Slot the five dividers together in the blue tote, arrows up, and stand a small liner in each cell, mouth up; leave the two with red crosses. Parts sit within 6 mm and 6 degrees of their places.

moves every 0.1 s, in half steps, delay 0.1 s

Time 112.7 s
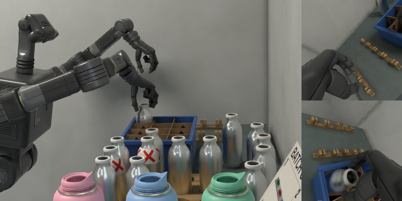C512 R489605732504600499579497561060t514509624i523585625m505584625r490542560l479540554e451557639 L491580803500600500407500538026t515473624i521432626m504433625r491467567l480467562e410574840

R500432465500506500500t501499500l500500502
R504446432500514500500r500500502l500500502
R506466407502518501500
R508482397501520503500r500500502l500500502
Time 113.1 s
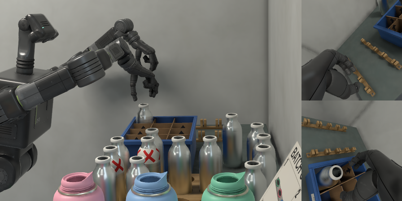C512 R490593722504600499583497556064t515507625i524586625m506586625r490541564l479539558e448552634 L491580803500600499407500538026t515473624i521432626m504433625r491467567l480467562e410574840

R508490392499520502500e471496426
R508492392500520500500r500499501e465494426
R506492391500522500500
R508492392501522503500
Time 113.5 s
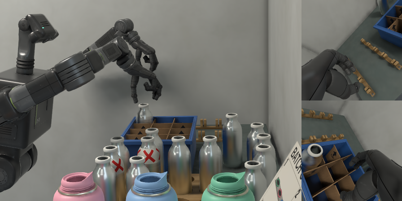C512 R492591700503600499590497543064t515507625i524586625m506586625r490541566l479539559e442551617 L491580803500600499407500538026t515473624i521432626m504433625r491467567l480467562e410574840

R509494390501522503500
R508500392499520502500
R508504392499520502500
R508506392500520500500
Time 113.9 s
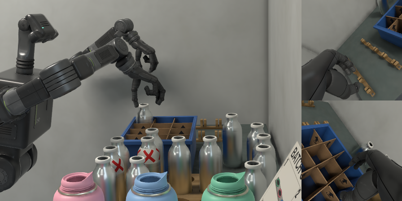C512 R494591677502600499596499528064t515507625i524586625m506586625r490540566l479539559e434553602 L491580803500600499407500538026t515473624i521432626m504433625r491467567l480467562e410574840

R508506392500520500500
R507506394499522502500e457514455
R508508392501522503500e455512458
R507508394502520501500
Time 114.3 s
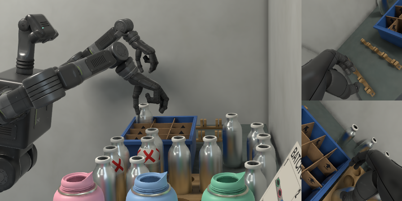C512 R496593657501600499599499515064t515507625i524586625m506586625r490540566l479539559e424558591 L491580803500600499407500538026t515473624i521432626m504433625r491467567l480467562e410575840

R506506407500518500500
R504506427500514500500
R503502460500508500500
hold
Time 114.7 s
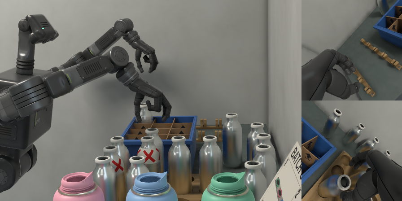C512 R498595636500600500600500501064t515507625i524586625m506586625r490540566l479539559e416561583 L491580803500600500407500538026t515473624i521432626m504433625r491467567l480467562e410575840

hold
hold
R497522501t500502500i500497500m500497500
R497546501t500504500i500495500m500495500
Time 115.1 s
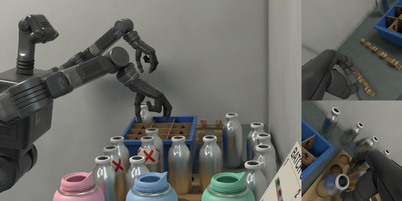C512 R498595636500600500600500500064t515507625i524586625m506586625r490540566l479539559e416562583 L491580803500600499407500538026t515473624i521432626m504433625r491467567l480467562e410575840

R498556499t500504500i500495500m500495500
R499548497t500504500i500495500m500495500
R497530497t500504500i500495500m500495500
Rt500504500i500495500m500495500
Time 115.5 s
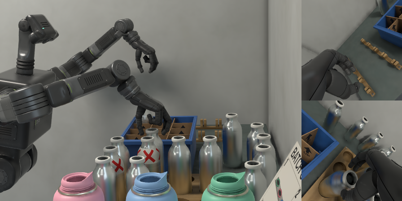C512 R498605636500600500600500500054t515511625i524581625m506581625r490540566l479539559e416566582 L491580803500600500407500538026t515473624i521432626m504433625r491467567l480467562e410575840

Rt500504500i500495500m500495500
Rt500504500i500495500m500495500
Rt500504500i500495500m500495500
Rt500505500i500495500m500495500
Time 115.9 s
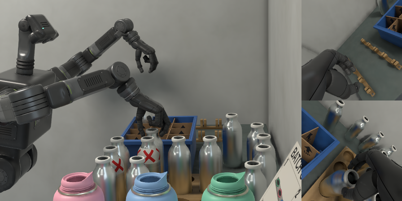C512 R498607636500600500600500500042t515516625i524574625m506574625r490540566l479539559e416567581 L491580803500600500407500538026t515473624i521432626m504433625r491467567l480467562e410575840

R498498499t500505500i500495500m500495500
Rt500505500i500495500m500495500
Rt500505500i500495500m500495500
Rt500501500i500499500m500499500
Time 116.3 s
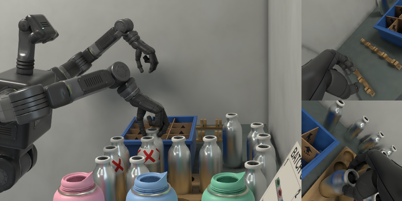C512 R498607636500600500600500500033t515520625i524568626m506568626r490540566l479539559e416567581 L491580803500600500407500538026t515473624i521432626m504433625r491467567l480467562e410575840

R498500499t500507499i499498499m500498499
Rt501513497i499495498m500496498r500500497l500500498
Rt501516496i499493498m500493497l501500497
Rr500500497
R498480499t501512498r500500497l501501498
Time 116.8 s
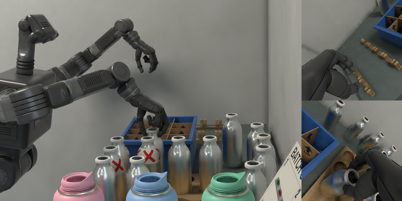C512 R498607636500600500600500501030t515523624i524567625m506568625r490540563l479539557e416567581 L491580803500600500407500538026t515473624i521432626m504433625r491467567l480467562e410575840

R498448499t500510498i499494499m500494498r500500497l501500498e499474508
R498412499m500493498l500500498
R496392498t501513498i499493499r500500497l500500498
R496386498t501514497i499493498m499492497l500500498
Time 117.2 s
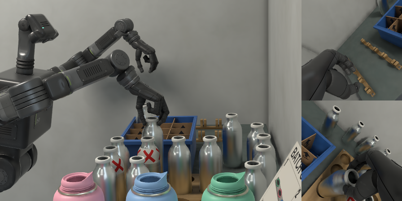C512 R498597636500600500600500500030t515522624i524567625m507568625r491540560l479540555e416562583 L491580803500600500407500538026t515473624i521432626m504433625r491467567l480467562e410574840

R498382499t502515497r500501497l500501498
R498384499i499493498l500501498
R497384501m500493498e511448533
R498390514500498500500r499501499l500501499e513444541
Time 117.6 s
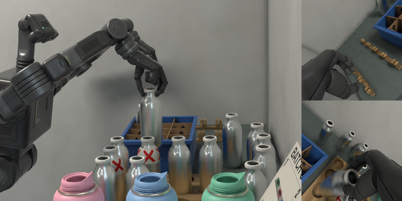C512 R498570636500600500600500501030t515522624i524567625m506567625r491541557l479541552e417553587 L491580803500600500407500538026t515473624i521432626m504433625r491467567l480467562e410574840

R501400538500496500500
R506426566500492500500
R510462592498488499500r500502499
R512488606498488499500
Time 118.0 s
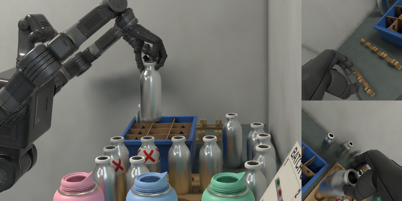C512 R499553646500600500600500505030t515522624i524567625m506568625r490542556l478541551e422543597 L491580803500600500407500538026t515473624i521432626m504433625r491467567l480467562e410574840

R513500610500488500500
R511504610502486501500
R510508607501486498500e534486563
R509510609501486498500
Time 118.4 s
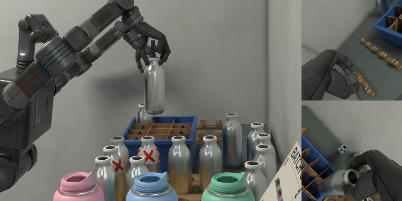C512 R502553670499600500599501515030t515522624i524567625m506568625r490543556l478542551e431539611 L491580803500600500407500538026t515473624i521432626m504433625r491467567l480467562e410574840

R510510607501488498500
R512512608502488501500
R512512608500486500500
R512512608501486498500
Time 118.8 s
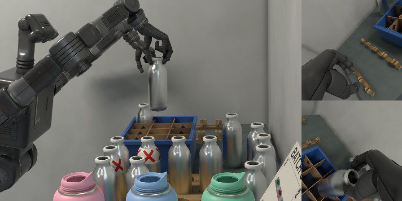C512 R505556691500600500597500523030t515522624i524567625m506568625r490543556l478542551e438537626 L491580803500600500407500538026t515473624i521432626m504433625r491467567l480467562e410574840

R510510607501486498500
R510510607501486498500
R511512610501486498500
R510522592500488500500
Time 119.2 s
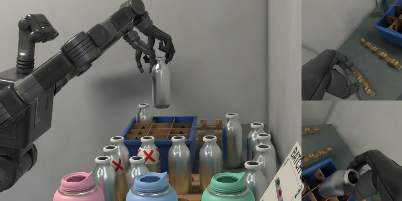C512 R508559715500600499594500533030t515522624i524567625m506568625r490543556l478542551e443538645 L491580803500600500407500538026t515473624i521432626m504433625r491467567l480467562e410574840

R505536563
R502534531503498499500
R499518508
hold
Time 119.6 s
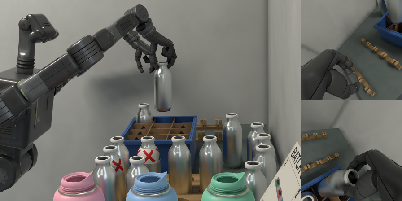C512 R510566730500600500592500538030t515522624i524567625m506568625r490543556l478542551e445542658 L491580803500600499407500538026t515473624i521432626m504433625r491467567l480467562e410574840

hold
hold
hold
R493516497502500496500
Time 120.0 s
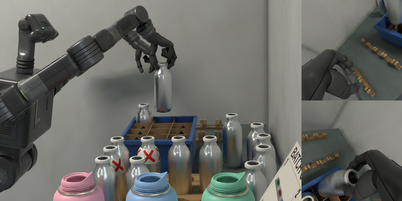C512 R510566730500600500592500538030t515522624i524567625m506568625r490543556l478542551e445542657 L491580803500600500408500538026t515473624i521432626m504433625r491467567l480467562e410574840

R487536494502500495500
R489548495
R493548497501500498500
R496556498e506514485
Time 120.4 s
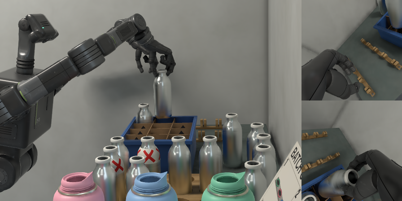C512 R508574730503600501592497538030t515522624i524567625m506568625r490543556l478542551e446544652 L491580803500600500407500538026t515473624i521432626m504433625r491467567l480467562e410574840

R496566498e510520487
R497582497
R499592497
R498586499
